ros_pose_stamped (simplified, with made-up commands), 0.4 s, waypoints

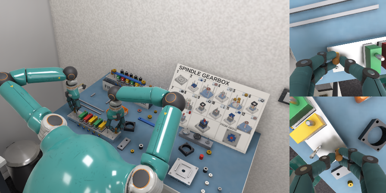R 366 112 58, 0 0 -100, 86 -51 0, 4, tips 0 -12 145, 12 10 146, -12 8 146. L 363 392 58, 0 0 -100, -23 -97 0, 4, tips 0 11 145, 12 -11 146, -12 -10 146. Base. Camera -378 -455 1014, 69 38 -62, 53 -85 7
right_pose: {position: {x: 0.3657, y: 0.1120, z: 0.0576}, orientation: {x: -0.869, y: -0.494, z: -0.002, w: 0.000}}
right_gripper: {position: 0.0039}
right_thumb: {thumb_x: 0.0000, thumb_y: -0.0119, thumb_z: 0.1452}
right_index: {index_x: 0.0115, index_y: 0.0098, index_z: 0.1462}
right_middle: {middle_x: -0.0115, middle_y: 0.0084, middle_z: 0.1460}
left_pose: {position: {x: 0.3626, y: 0.3918, z: 0.0578}, orientation: {x: 0.993, y: -0.115, z: 0.002, w: 0.002}}
left_gripper: {position: 0.0039}
left_thumb: {thumb_x: 0.0000, thumb_y: 0.0107, thumb_z: 0.1454}
left_index: {index_x: 0.0115, index_y: -0.0109, index_z: 0.1457}
left_middle: {middle_x: -0.0115, middle_y: -0.0097, middle_z: 0.1464}
base: {forward: 0.0000, left: 0.0000, turn_left: 0.000}

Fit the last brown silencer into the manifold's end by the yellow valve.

right_pose: {position: {x: 0.3670, y: 0.1114, z: 0.0576}, orientation: {x: -0.818, y: -0.575, z: -0.003, w: 0.001}}
right_gripper: {position: 0.0130}
right_thumb: {thumb_x: 0.0000, thumb_y: -0.0171, thumb_z: 0.1457}
right_index: {index_x: 0.0115, index_y: 0.0139, index_z: 0.1462}
right_middle: {middle_x: -0.0115, middle_y: 0.0132, middle_z: 0.1461}
left_pose: {position: {x: 0.3629, y: 0.3919, z: 0.0577}, orientation: {x: 1.000, y: -0.020, z: 0.002, w: 0.002}}
left_gripper: {position: 0.0125}
left_thumb: {thumb_x: 0.0000, thumb_y: 0.0144, thumb_z: 0.1456}
left_index: {index_x: 0.0115, index_y: -0.0159, index_z: 0.1458}
left_middle: {middle_x: -0.0115, middle_y: -0.0146, middle_z: 0.1463}
base: {forward: 0.0001, left: 0.0002, turn_left: -0.001}
